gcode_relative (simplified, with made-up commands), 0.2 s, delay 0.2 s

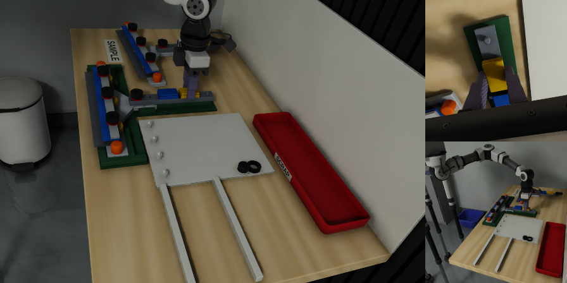R 754 152 40, 0 -2 -100, 2 -100 2, 27. Base. Camera 512 -601 536, 31 71 -64, 95 -29 15

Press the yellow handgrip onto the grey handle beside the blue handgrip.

G91 G1 X0.0 Y0.0 Z0.0 A0.0 B0.0 C0.0 S37.8
